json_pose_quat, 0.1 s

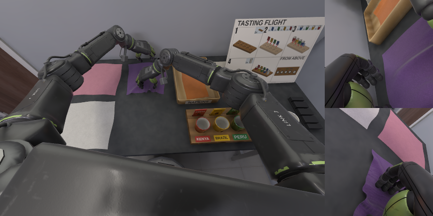R 502 165 15, 8 2 -100, -12 99 1, 51, tips 15 14 124, 20 79 125, 4 80 125, -13 80 122, -28 82 109. L 679 214 44, 33 4 -94, -32 95 -7, 44, tips 15 -18 124, 21 -76 125, 4 -76 125, -12 -77 122, -28 -79 109. Base. Head 10 60. Camera 90 14 539, 49 9 -87, 17 -98 0
{"right": {"position": [0.502, 0.165, 0.015], "rotation": [0.042, -0.059, 0.997, 0.010], "gripper": 0.051, "thumb": [0.015, 0.014, 0.124], "index": [0.020, 0.079, 0.125], "middle": [0.004, 0.080, 0.125], "ring": [-0.013, 0.080, 0.122], "little": [-0.028, 0.082, 0.109]}, "left": {"position": [0.679, 0.214, 0.044], "rotation": [0.169, -0.165, 0.972, -0.010], "gripper": 0.044, "thumb": [0.015, -0.018, 0.124], "index": [0.021, -0.076, 0.125], "middle": [0.004, -0.076, 0.125], "ring": [-0.012, -0.077, 0.122], "little": [-0.028, -0.079, 0.109]}, "base": [0.000, 0.000, 0.000], "head": [0.174, 1.048]}

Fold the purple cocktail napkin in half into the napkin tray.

{"right": {"position": [0.503, 0.163, 0.013], "rotation": [0.042, -0.058, 0.997, 0.011], "gripper": 0.050, "thumb": [0.016, 0.015, 0.124], "index": [0.021, 0.080, 0.125], "middle": [0.004, 0.081, 0.125], "ring": [-0.012, 0.081, 0.122]}, "head": [0.173, 1.047]}
